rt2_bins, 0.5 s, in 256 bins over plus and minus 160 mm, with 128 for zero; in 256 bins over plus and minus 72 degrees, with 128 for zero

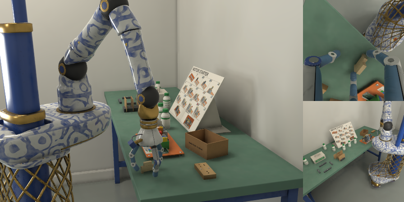R 82 -392 26, 0 0 -100, 41 91 0, 74, tips 0 -45 146, 39 22 147, -39 22 146. Base. Camera -665 -1111 516, 71 67 -24, 68 -73 -2

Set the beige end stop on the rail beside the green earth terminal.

0 128 128 128 128 128 128 171 128 145 128 122 125 128 134 125 128 128 128 128
